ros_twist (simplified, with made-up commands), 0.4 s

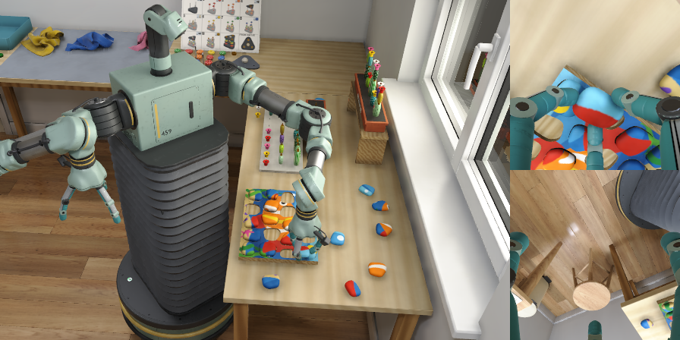R 279 -359 262, 0 0 -100, 17 99 0, 142, tips 0 -82 147, 71 41 147, -71 41 147. L 594 126 60, 3 0 -100, 47 -88 2, 40, tips 0 28 146, 24 -14 145, -24 -14 145. Base. Camera 1298 -611 1181, -61 48 -63, 60 80 2

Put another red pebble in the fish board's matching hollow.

right_twist: {linear: {x: 0.000, y: 0.000, z: 0.000}, angular: {x: 0.00, y: 0.00, z: 0.00}}
right_gripper: {position: 0.142}
right_thumb: {thumb_x: 0.000, thumb_y: 0.000, thumb_z: 0.000}
right_index: {index_x: 0.000, index_y: 0.000, index_z: 0.000}
right_middle: {middle_x: 0.000, middle_y: 0.000, middle_z: 0.000}
left_twist: {linear: {x: -0.124, y: 0.138, z: 0.015}, angular: {x: -0.01, y: 0.01, z: 1.74}}
left_gripper: {position: 0.025}
left_thumb: {thumb_x: 0.000, thumb_y: 0.000, thumb_z: 0.000}
left_index: {index_x: 0.000, index_y: 0.000, index_z: 0.000}
left_middle: {middle_x: 0.000, middle_y: 0.000, middle_z: 0.000}
cmd_vel: {linear: {x: 0.000, y: 0.000}, angular: {z: 0.000}}
